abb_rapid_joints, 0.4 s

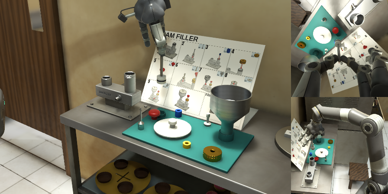R joints 18 18 18 89 -24 68 -96, 679 -32 265, 28 1 -96, 20 98 7, 4, tips 0 -15 175, 30 95 177, 0 12 177, -30 95 176. Torso joints 660. Base. Camera 261 -991 562, 32 85 -41, 93 -36 -1
MoveAbsJ [17.7,18.2,17.6,88.7,-23.6,67.8,-96.0], vmax, fine, tool0;
g_MoveTo 3.9;
Set_thumb [0.0,-15.1,175.1];
Set_index [30.3,95.2,176.6];
Set_middle [0.0,12.1,177.3];
Set_ring [-30.3,95.1,176.2];
Set_torso [659.8];
Set_base [0.0,0.0,0.0];

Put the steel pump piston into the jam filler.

MoveAbsJ [13.8,8.7,19.2,94.9,-24.2,72.2,-89.7], vmax, fine, tool0;
g_MoveTo 0.0;
Set_thumb [0.0,-2.7,170.4];
Set_index [30.3,95.0,176.7];
Set_middle [0.0,-6.2,168.9];
Set_ring [-30.3,95.0,176.3];
Set_base [0.2,0.0,0.0];
